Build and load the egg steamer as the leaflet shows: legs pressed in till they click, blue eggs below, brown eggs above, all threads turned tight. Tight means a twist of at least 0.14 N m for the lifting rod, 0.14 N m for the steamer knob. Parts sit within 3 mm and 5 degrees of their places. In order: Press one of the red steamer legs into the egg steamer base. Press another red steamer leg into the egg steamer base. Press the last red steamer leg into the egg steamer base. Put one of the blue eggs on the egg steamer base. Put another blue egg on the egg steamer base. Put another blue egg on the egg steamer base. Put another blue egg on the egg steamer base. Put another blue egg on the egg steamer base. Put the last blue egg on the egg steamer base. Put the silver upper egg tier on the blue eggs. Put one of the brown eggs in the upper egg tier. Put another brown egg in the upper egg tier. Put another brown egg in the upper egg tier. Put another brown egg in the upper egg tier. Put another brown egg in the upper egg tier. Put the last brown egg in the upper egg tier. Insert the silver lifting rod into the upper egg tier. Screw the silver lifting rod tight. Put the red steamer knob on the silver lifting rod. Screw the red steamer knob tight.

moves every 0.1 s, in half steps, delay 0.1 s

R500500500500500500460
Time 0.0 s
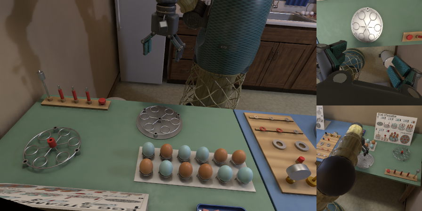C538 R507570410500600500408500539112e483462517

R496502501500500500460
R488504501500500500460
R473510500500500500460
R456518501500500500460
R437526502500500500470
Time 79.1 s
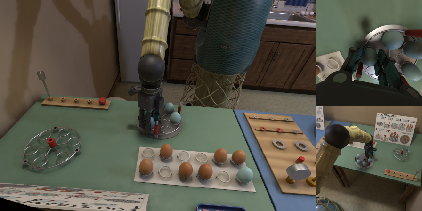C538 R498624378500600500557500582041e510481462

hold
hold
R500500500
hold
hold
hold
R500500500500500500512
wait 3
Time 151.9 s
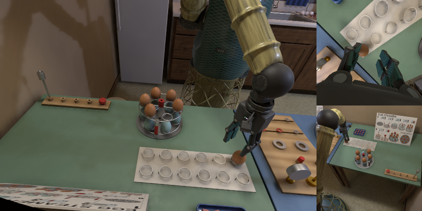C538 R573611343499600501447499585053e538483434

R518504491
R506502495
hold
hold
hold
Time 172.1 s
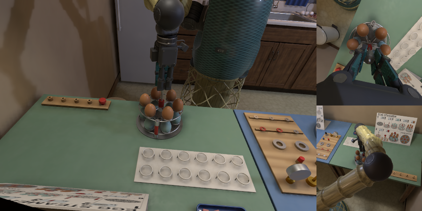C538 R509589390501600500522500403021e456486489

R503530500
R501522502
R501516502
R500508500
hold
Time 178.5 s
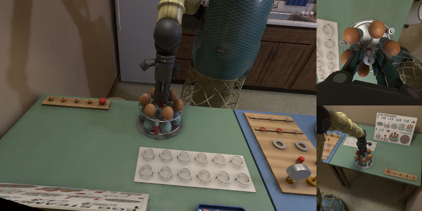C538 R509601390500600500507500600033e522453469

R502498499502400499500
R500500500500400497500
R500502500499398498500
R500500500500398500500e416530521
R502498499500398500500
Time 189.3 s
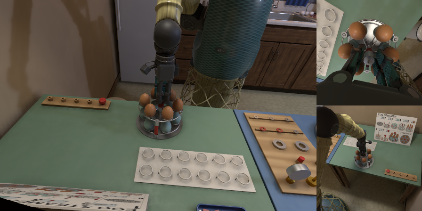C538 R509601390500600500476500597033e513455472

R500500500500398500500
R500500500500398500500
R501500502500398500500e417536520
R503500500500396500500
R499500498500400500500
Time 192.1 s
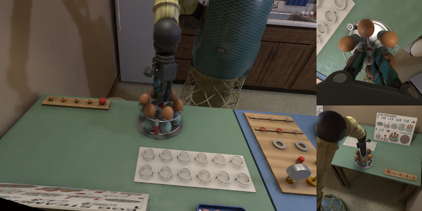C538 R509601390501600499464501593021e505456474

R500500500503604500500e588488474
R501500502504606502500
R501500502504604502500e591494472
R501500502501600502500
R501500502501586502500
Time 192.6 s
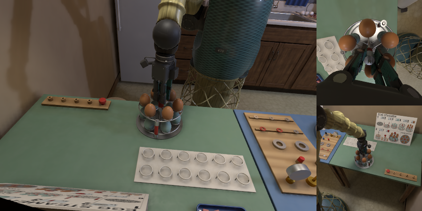C538 R509601390501600500566500575021e532453466

R500500500501566502500
R500500500501538502500
hold
hold
R501500502501500502511
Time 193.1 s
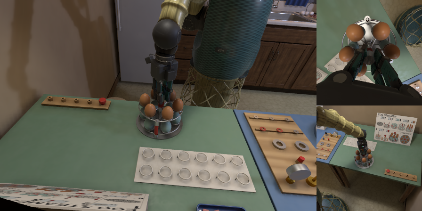C538 R509601390501600500586499551021e541454464

hold
R500500500
hold
R500500500500494500500e486498505
R500500500500472500500
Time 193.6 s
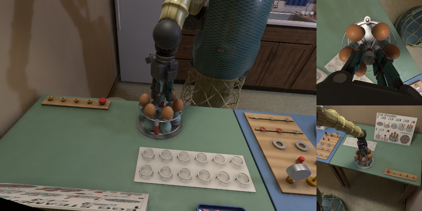C538 R509601390500600501586500551033e541454463

R500500500500448500500
R500500500499424498500
R501500502499404498500
R501500502500398500500e412504526
R500500500500398500500
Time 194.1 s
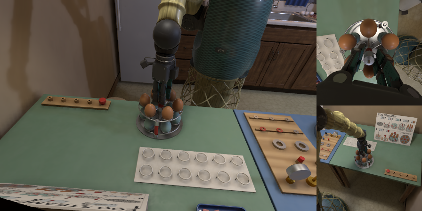C538 R509601391500600500537500593033e528453467

R500498497500398500500
R502498499500396500500
R501500502500398500500e411522524
R500500500499398498500
R499500498499398498500
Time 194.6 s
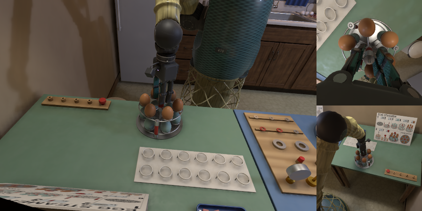C538 R509601391500600500443500583033e504457474

R500500500500398500500
R503500500500398500500e419540518
R502500499500400500500
R500500500500414500500
R502500499500434500500e451532512
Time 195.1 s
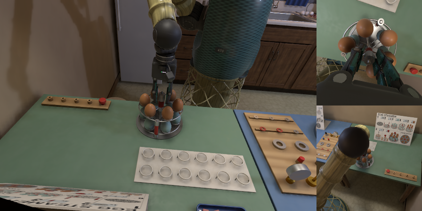C538 R508601390500600500400500495033e480468480

R503498500500464500500
hold
hold
R503500500500500500483
hold
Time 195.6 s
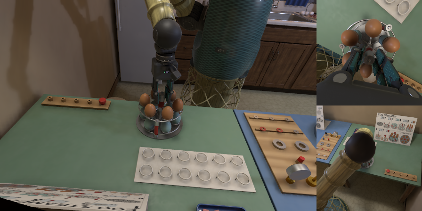C538 R509601390500600500402500478033e476471481

hold
hold
hold
R500500500500500500492
hold
hold
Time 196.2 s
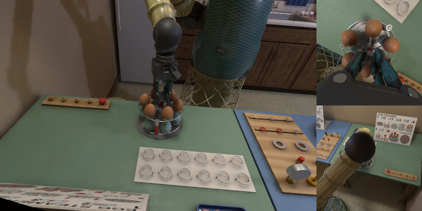C538 R509601390500600500402500478022e476471481

R500500500500526500500
R500500500500556500500
R501500502501580502500e556466485
R501500502501596502500
R500502500503604500500
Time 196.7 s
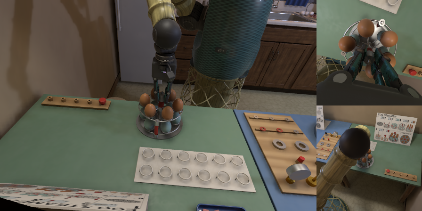C538 R509601390501600499401501515021e483466479

R500502500501606502500e586462475
R501502502502604503500
R501502502502604503500
R501502502501604502500e592476473
R501502502503604500500
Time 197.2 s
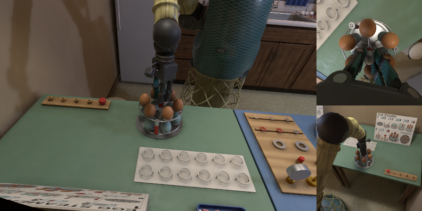C538 R509601390501600499458501591021e505456474

R500502500503604500500
R501502502504604502500e591492472
R501502502504604502500
R501502502501602502500
R501502502501586502500
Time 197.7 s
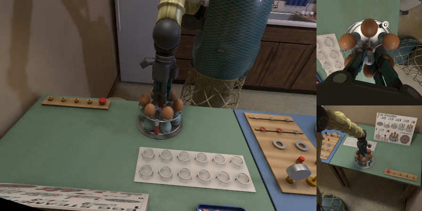C538 R509601390501600500553500585021e528453468

R500502500501566502500e557504480
R500502500501538502500
hold
hold
R500502500501498502511
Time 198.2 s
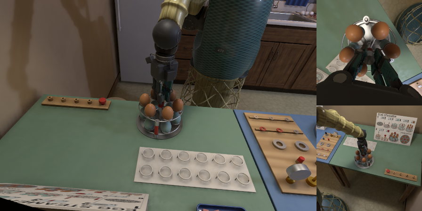C538 R509601390501600500588500547021e540454464

hold
hold
hold
R501498502500496500500
R501498502500474500500
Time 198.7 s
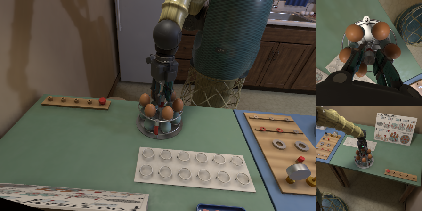C538 R509602390500600500588500548033e541454463

R500500500500446500500
R500500500500422500500e430498520
R500500500500406500500
R500500500499398498500
R500500500499396498500
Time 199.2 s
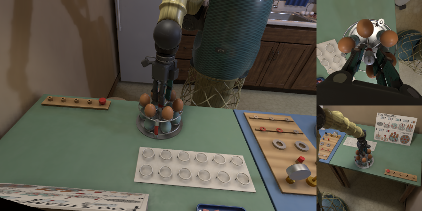C538 R508601390500600500549500587033e528453467

R500498500500398500500e414512525
R500498500500398500500
R502500499500396500500
R501502502500396500500e414528522
R500500500500398500500
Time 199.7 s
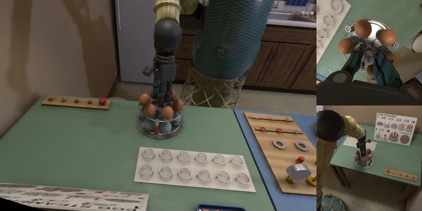C538 R509601390500600500454500589033e505457474

R500498500500398500500
R502500499500398500500e416540518
R502500499500400500500
R500500500502414499500
R500500500502436499500
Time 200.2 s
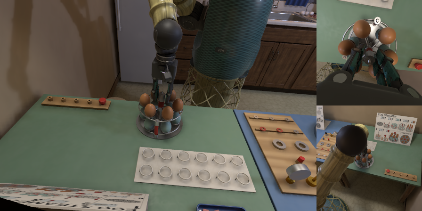C538 R509601390500600500401500513033e482466479

R503500500500464500500
hold
hold
R500500500499500498483
hold
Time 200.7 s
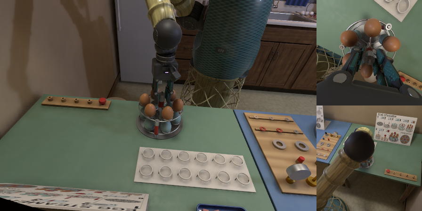C538 R509601390500600500402500482033e477470480

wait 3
R500498500500500500493
hold
hold
R500500500501526502500e515492496
R500500500501552502504
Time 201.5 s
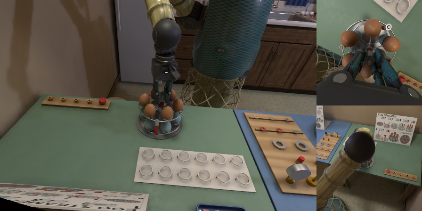C538 R508602390501600500401501484022e477470480

R501500502501574502500
R501500502501590502500e568460484
R501500502501598502500
R500500500501598502500
R500500500502598503500e583466478
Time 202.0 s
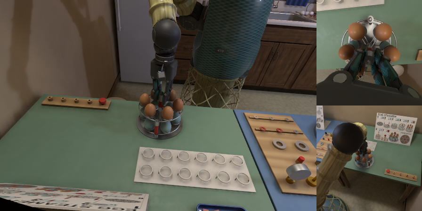C538 R509602390501600499414501551022e490462478

R501500502502598503500
R501500502501596502500
R500500500501598502500
R500500500503598500500e581484474
R501500502503594500500
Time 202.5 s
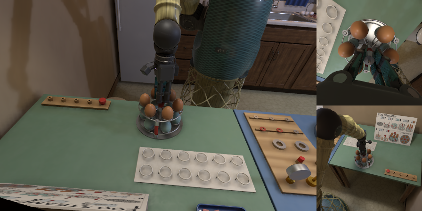C538 R509602390501600499489501599022e512455472

R501500502501580502500
R501500502501566502500e555496484
R500500500501556502500
R500500500501550502500
R501500502501548502500
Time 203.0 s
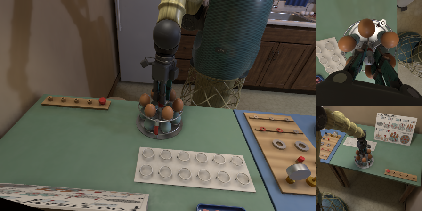C538 R509602390500600500557500582022e529453467

R501500502500550500500
R500500500500550500500
R500500500500546500500e533504490
R500500500500530500500
hold
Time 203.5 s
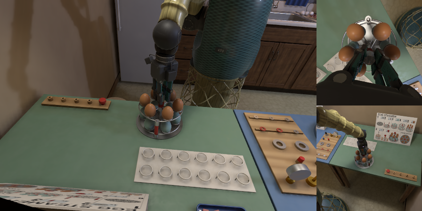C538 R509602390500600500587500549022e540454464

hold
R501500502500500500506
hold
hold
R500500500501500502490
